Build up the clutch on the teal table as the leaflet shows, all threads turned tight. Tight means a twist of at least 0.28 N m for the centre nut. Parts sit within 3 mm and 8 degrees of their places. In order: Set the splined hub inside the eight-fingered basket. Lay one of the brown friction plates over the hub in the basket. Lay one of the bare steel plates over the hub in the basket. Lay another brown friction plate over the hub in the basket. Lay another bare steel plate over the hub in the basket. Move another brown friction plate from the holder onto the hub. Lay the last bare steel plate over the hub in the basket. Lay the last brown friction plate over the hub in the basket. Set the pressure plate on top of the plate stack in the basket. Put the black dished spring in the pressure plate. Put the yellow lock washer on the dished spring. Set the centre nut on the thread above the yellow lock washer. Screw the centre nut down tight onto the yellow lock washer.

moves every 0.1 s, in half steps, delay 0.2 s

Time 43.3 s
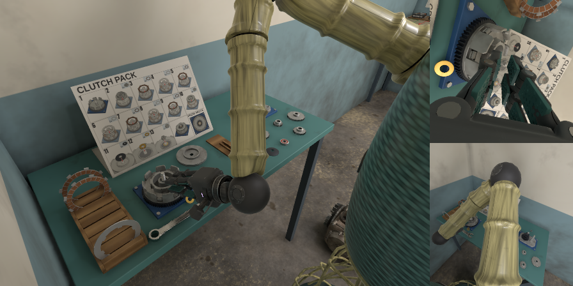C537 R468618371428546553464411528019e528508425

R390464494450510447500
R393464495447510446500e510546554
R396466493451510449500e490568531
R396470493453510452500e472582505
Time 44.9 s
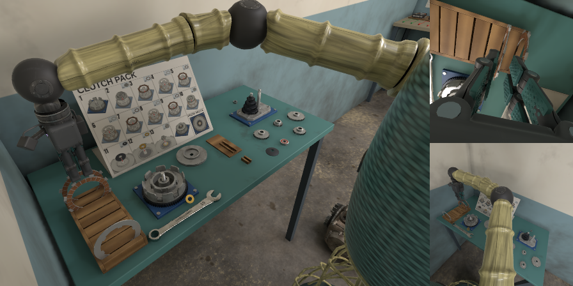C537 R414604367500600500434500575020e519536425

R499540498
R500524500
R502510499
hold
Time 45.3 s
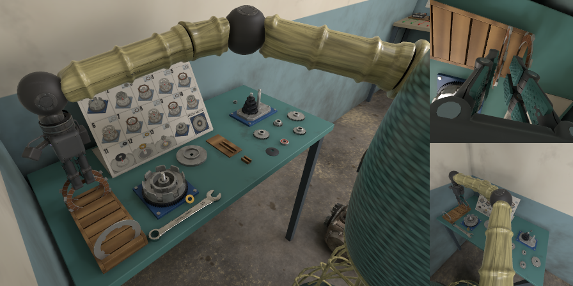C537 R413611367500600500434500575020e519539425

R500500500500500500480
hold
hold
hold
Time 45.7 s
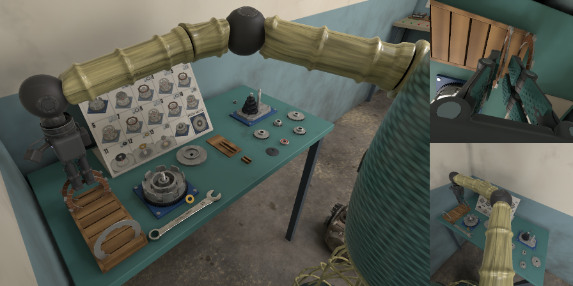C537 R413612367500600500434500575002e519540425

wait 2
R500474500
R504448499501498502500
R523442502508496512500
R545454503517494522500
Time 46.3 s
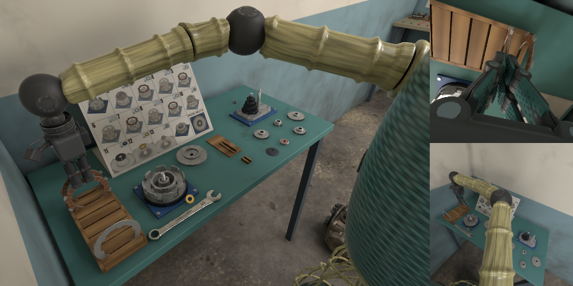C537 R413608367500600500434499575003e519537425

R568478508523490530500
R582502508527486537500
R589516508531484539500
R594522507535484544500e546424525
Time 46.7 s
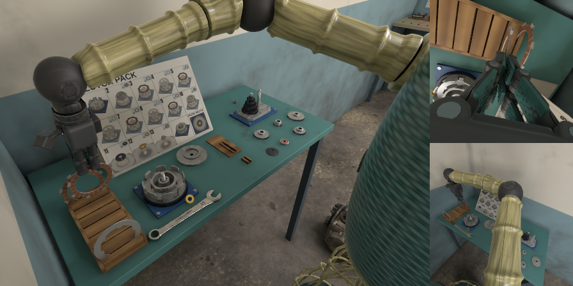C537 R425601368480597514432476569003e529520437

R597528508537484548500e534436508
R597534512540482548500e518450491
R596536517541482550500e502468477
R600538520542484551500e484488465
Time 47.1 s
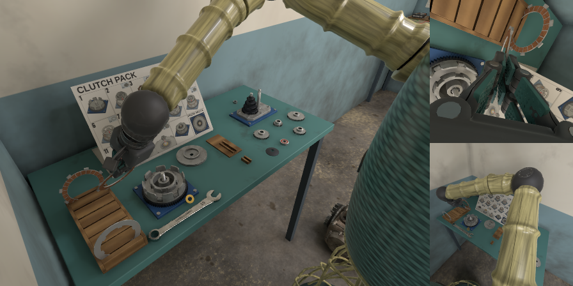C537 R442606370449580531438441552003e536508440

R603540525542484551500e468512456
R587532521530488538500e468520463
R559522516516494520500e478518478
R531510510e491510489
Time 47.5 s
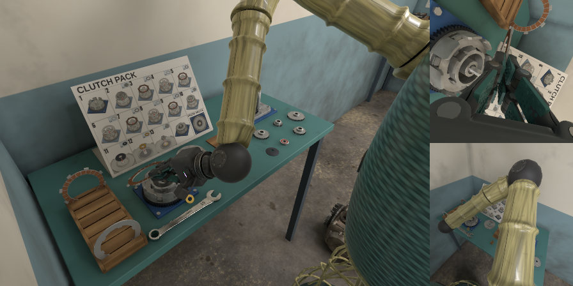C537 R465614374419542541463409521003e534505434

R509504503502502503500
hold
hold
hold
